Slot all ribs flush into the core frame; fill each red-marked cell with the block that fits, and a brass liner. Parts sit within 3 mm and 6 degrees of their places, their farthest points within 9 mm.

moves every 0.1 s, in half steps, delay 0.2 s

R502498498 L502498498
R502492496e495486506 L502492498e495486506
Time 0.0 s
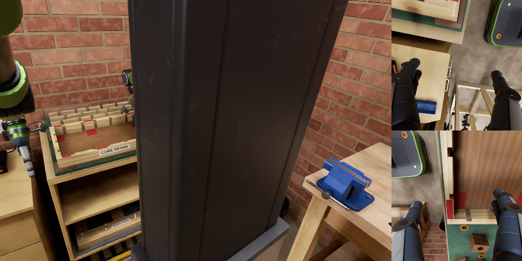C529 R450641498500600500440500580126t500425646i512574647m488574647e488554446 L361641431500600500559500420126t500575645i512426647m488426647e400554380

R502480498e495474506 L502480498e497474506
R502466496e496462504 L502466496e496462504
R502462496e497456506 L504462496e496458504
R504470496e497464506 L504470496e497464506
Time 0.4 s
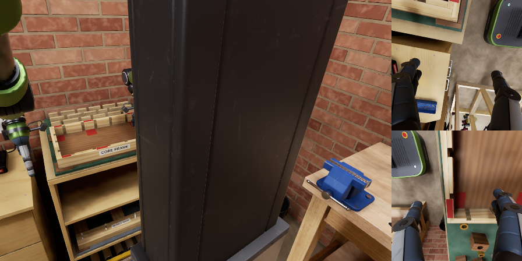C529 R450637498500600500440500580126t500425646i512574647m488574647e488552446 L361638431500600500559500420126t500575645i512426647m488426647e400552380

hold
hold
hold
hold
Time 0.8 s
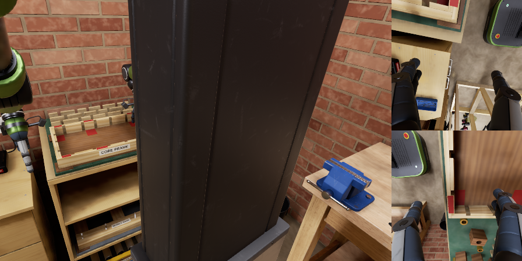C529 R450635497500600500440500580126t500425646i512574647m488574647e488549446 L361635431500600500559500420126t500575645i512426647m488426647e400549380

hold
hold
R509498511503490508500t500506500i500494500m500494500 L507508491512498503500t500493500i500507500m500507500
R516496527503478516500t500512500i500488500m500488500 L513514487525494508500t500488500i500512500m500512500
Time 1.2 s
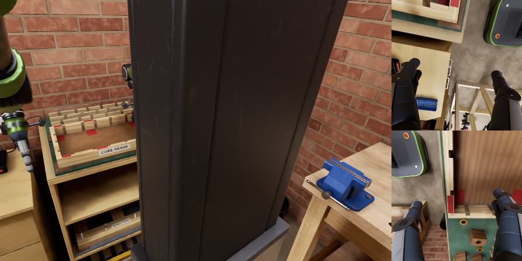C529 R450635498500600500440500580126t500425646i512574647m488574647e488549446 L361635431500600500559500420126t500575645i512426647m488426647e400549380

R526494542506466522500t500511500i500489500m500489500 L526512472537492513500t500488500i500512500m500512500
R534492547508458523500t500511499i500490499m500490499 L537496459543492514500t500489500i500511500m500511500
R544490550508452525500t500511499i500489499m500489499 L551484442546492516500t500489500i500511500m500511500
R563484559510436525500t500511500i500489500m500489500 L569488412538494517500t500489500i500511500m500511500
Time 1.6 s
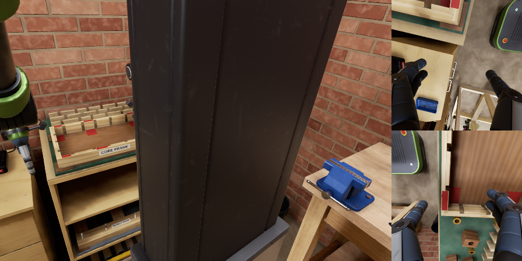C529 R453635504488599502427490567102t500440646i512559647m488559647e492551446 L365637428493598519562519424102t500560646i512441647m488441647e409562366

R584480565512422527500t500512500i500488500m500488500 L584502381528494518500t500489500i500511500m500511500
R596478564516410527500t500513500i500487500m500487500 L594518356513496515500t500489500i500511500m500511500
R593482554520406526500t500512500i500488500m500488500 L597528343503496512500t500489500i500511500m500511500
R572486540529408530500t500512500i500488500m500488500 L597526339495498510500t500489500i500512500m500512500
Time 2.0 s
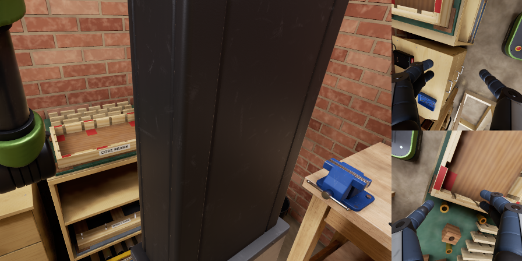C529 R463632514474597500410476537077t500452646i512546647m488546647e501556445 L375637413485593533562535430079t500548646i512453647m488453647e429574340

R551490532535412533500t500512500i500488500m500488500 L595520338491498511500t500489500i500512500m500512500
R542490527541412529500t500512500i500488500m500488500 L595510338489498511500t500488500i500512500m500512500
R547490528546412516500t500508498i500494499m500494499 L595500338489498509500t500488500i500512500m500512500
R565494533544414494500t500502500i500498500m500498500 L601492341488496503500t500495499i500504499m500504499
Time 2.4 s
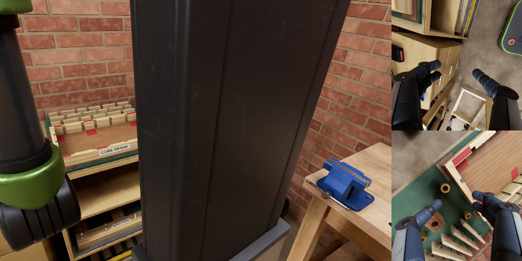C529 R473630520458591499410458485048t500467646i512532647m488532647e511563438 L391640387478593529560536429052t500535646i512466647m488466647e448575317

R584498539542416474500t500507499i500494499m500494499 L605488345488496499500t500484495i500513497m500513497
R600502546537418457500t500518495i500486497m500486497 L612486350487492493500t500495499i500503499m500503499
R608500549532422445500t500503500i500497500m500497500 L614486356487492489500t500486496i500511498m500511498
R606496547527430442500t500495501i500503501m500503501 L612482370489490487500t500504502i500498501m500498501
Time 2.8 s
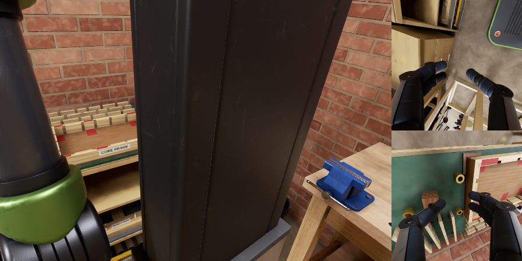C529 R485630527465594501427474437031t500477644i512525645m488525645e516567432 L407639362477595523562532428027t500521643i512477645m488477645e466567298

R598492544523438442500t500490503i500506502m500506502 L603478385491490487500t500505502
R581488535518452450500 L585478409493492489500
R560488527513464461500 L565480432493494491500
R537492515508478475500 L541486458
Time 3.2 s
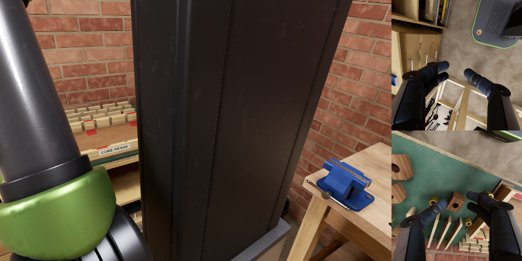C529 R503629535497600507454505411038t500472645i512527647m488527647e518567432 L426636341483597516568523430032t500525645i512476646m488476646e480555285

hold
R506498501
hold
hold
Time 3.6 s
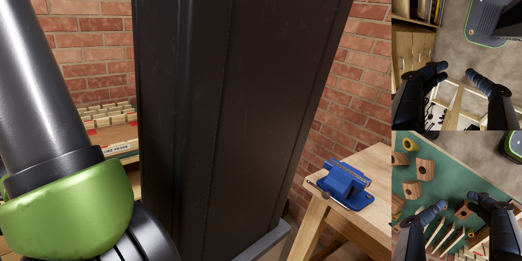C529 R507629537504599510461511408038t500472645i512527647m488527647e518567432 L430634337485598514569521431032t500525645i512476646m488476646e484552282

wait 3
R500496496 L502500496
hold
R500496496
L500500496
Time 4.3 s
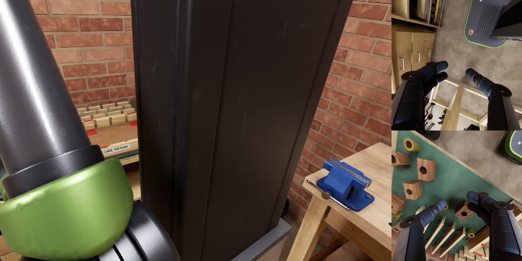C529 R507628537504599510461511408038t500472645i512527647m488527647e518567431 L430634337485598514569521431032t500525645i512476646m488476646e484551282

hold
hold
hold
B500498502
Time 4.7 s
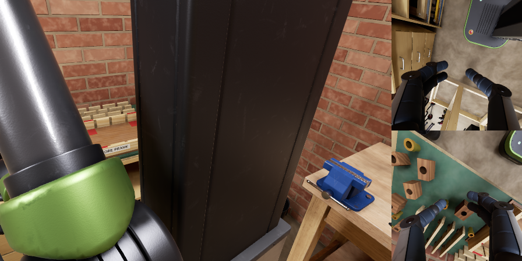C529 R507628536504599510461511408038t500472645i512527647m488527647e518567431 L430634337485598514569521431032t500525645i512476646m488476646e484551283

B501493509
B503486519
B505478530
L504498504500500500500 B506471540
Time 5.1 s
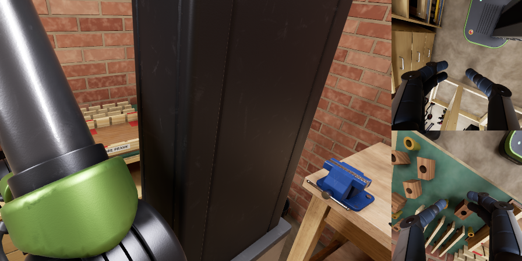C529 R504628537504599510463511408038t500472645i512527647m488527647e518567434 L431634337485598514570521432032t500525645i512476646m488476646e488551284

B508464549
B510459556
B511454563
R500500500 B512449570
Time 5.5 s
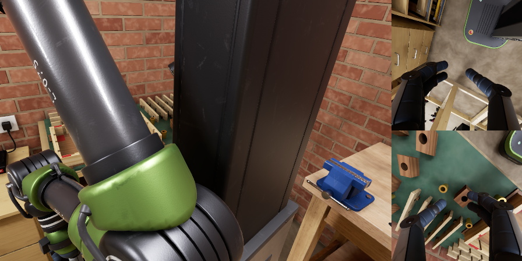C529 R486628549503599510477511403038t500472645i512527647m488527647e515567448 L443634340483598512579521443032t500525645i512476646m488476646e506551296

B514445576
B515443579
B515442581
B515441582
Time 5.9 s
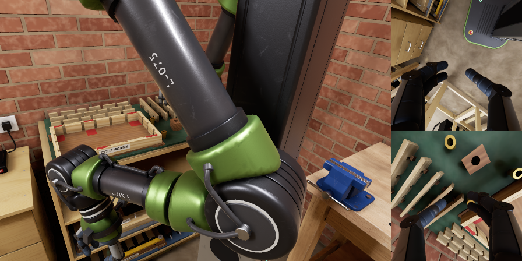C529 R460628559501599511495511401038t500472645i512527647m488527647e506567468 L457634346481598509589521459032t500525645i512476646m488476646e530551318

B515441582
B515442580
B515444577
B514447573
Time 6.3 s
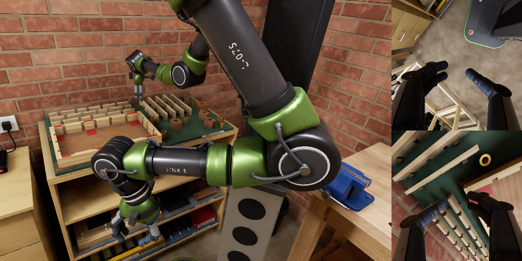C529 R420628566498599510522511403038t500472645i512527647m488527647e491567488 L475634360479598503597521484032t500525645i512476646m488476646e551551348

B512451568
B510456561
B509462553
B507468545
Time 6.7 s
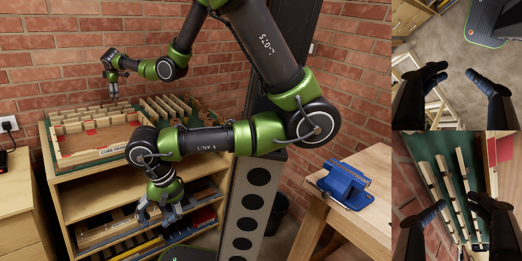C529 R393628565496599510539510409038t500472645i512527647m488527647e475567501 L484634371479598499598521502032t500525645i512476646m488476646e562551376

B505475536
B504481526
B502489515
hold
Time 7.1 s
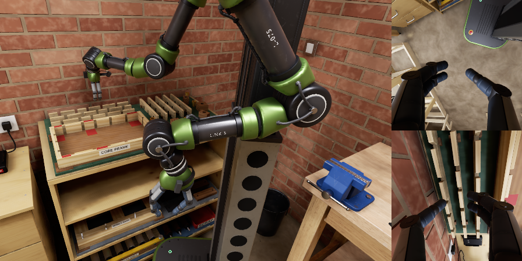C529 R375628560495599509550510414038t500472645i512527647m488527647e466567507 L489634380480598497597521514032t500525645i512476646m488476646e565551393

hold
hold
hold
hold
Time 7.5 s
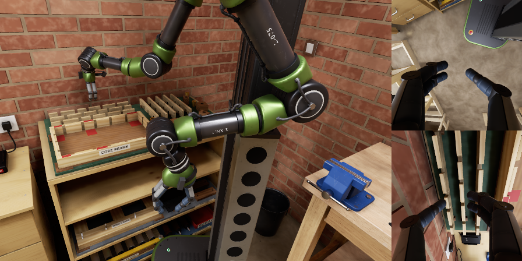C529 R373628559495599509552511415038t500472645i512527647m488527647e465567507 L490634380480598497597521516032t500525645i512476646m488476646e566551394

hold
R493518513
R486536525
R477558540
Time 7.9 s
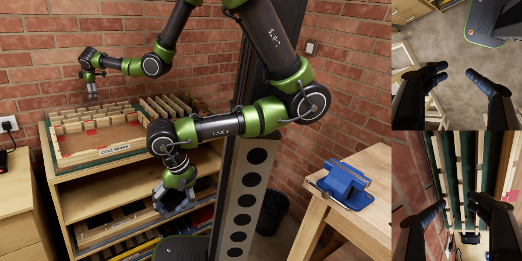C529 R372629559495599509552511415038t500472645i512527647m488527647e465567507 L490634380480598496597521516032t500525645i512476646m488476646e566551393

R472570549
R470570549
R475558542
R486536527
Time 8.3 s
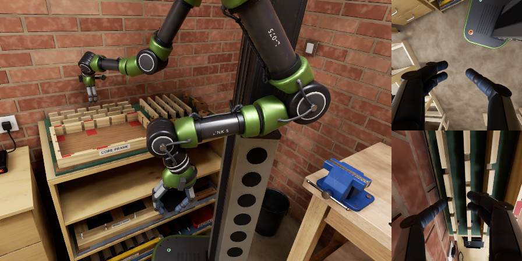C529 R368639566495599509552510415038t500472645i512527647m488527647e456562513 L490634380480598497597521516032t500525645i512476646m488476646e566551393

hold
hold
hold
R502498498
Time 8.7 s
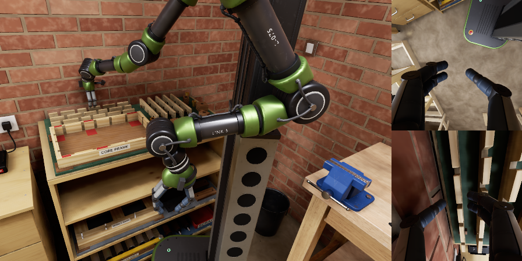C529 R366644570495599509552510415038t500472645i512527647m488527647e451558516 L490634381480598496597521516032t500525645i512476646m488476646e566551393

hold
hold
hold
R504508498t500505500i500495500m500495500
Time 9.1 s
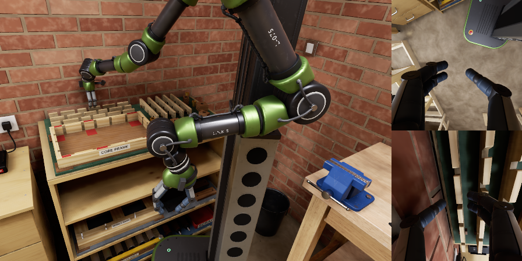C529 R366644570495599509552511415038t500472645i512527647m488527647e451558516 L490634380480598497597521516032t500525645i512476646m488476646e566551393

R504518498
R504528498t500505500i500495500m500495500
R504528498t500505500i500495500m500495500
R504524498t500505500i500495500m500495500
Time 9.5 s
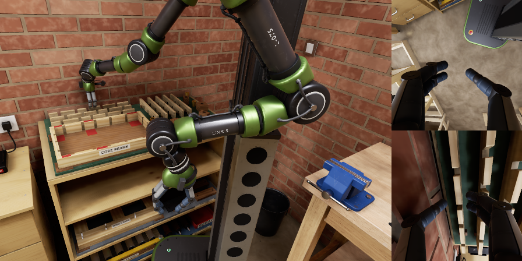C529 R366647570495599509552511415029t500476645i512523647m488523647e450557517 L490634380480598497597521516032t500525645i512476646m488476646e566551393

R502518498498498500500t500505500i500495500m500495500
R502512498t500505500i500495500m500495500
Rt500505500i500495500m500495500
Rt500505500i500495500m500495500
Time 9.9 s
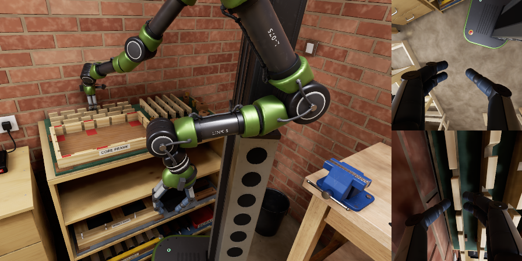C529 R366650570495600508552510415018t500482645i512517647m488517647e447554518 L490634380480598497597521516032t500525645i512476646m488476646e566551393

Rt500505500i500495500m500495500
Rt500505500i500495500m500495500
Rt500505498i500496498m500496498
Rt500517491i500486494m500486494
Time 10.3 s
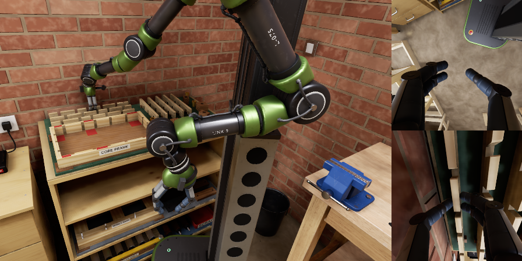C529 R366651570495600508552510415010t500486646i512513647m488513647e447554518 L490634380480598497597521516032t500525645i512476646m488476646e566551393

Rt500528482i500477488m500478488
Rt500530480i500474486m500475486
R502494500t500529482m500474486
R502482500t500528483
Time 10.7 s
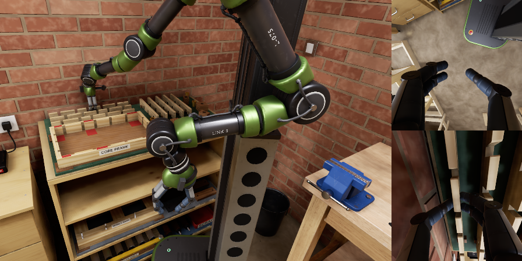C529 R366651570495600508553510415006t500490644i512512646m488512646e447554518 L490634380480598497597521516032t500525645i512476646m488476646e566551393

R502466500i500473486
R504440496
R509416487500502500500
R527404458498500498500
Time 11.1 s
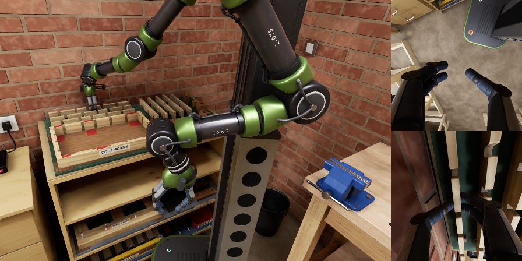C529 R366648570495600508552509415005t500490644i512512646m488512646e450557517 L490634380480598497597521516032t500525645i512476646m488476646e566551393

R546406426496500496500
R566428396494500495500
R574454377492500495500
R581478369492500495500
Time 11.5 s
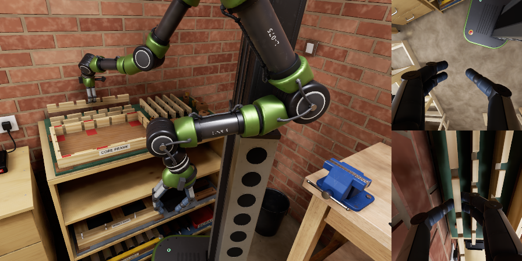C529 R372633561496600507552508415005t500490644i512512646m488512646e462566509 L490634381480598496597521516032t500525645i512476646m488476646e566551393

R583490367490500495500
R583496367490500495500
R583500367492500495500
R580508373492500495500
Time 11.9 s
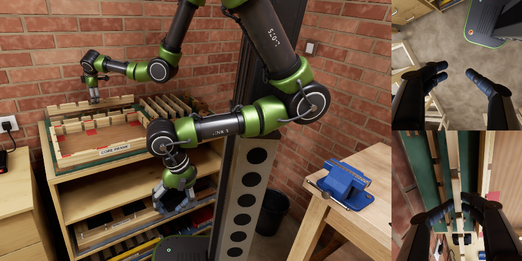C529 R383630542498600503552503415005t500490644i512512646m488512646e478573500 L490634380480598497597521516032t500525645i512476646m488476646e566551393

R573514384494500495500
R555526413
R537534443
R520530470t500527484i500473485m500473486
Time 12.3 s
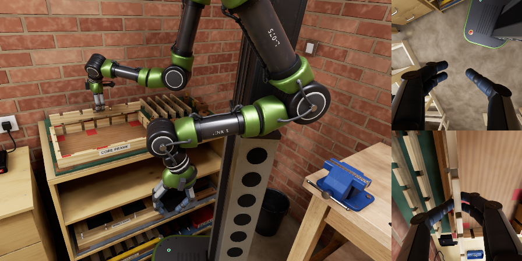C529 R395632523501600499552498415005t500490643i512512646m488512646e490575495 L490634380480598497597521516032t500525645i512476646m488476646e566551393

hold
R504508496498500500500
hold
hold
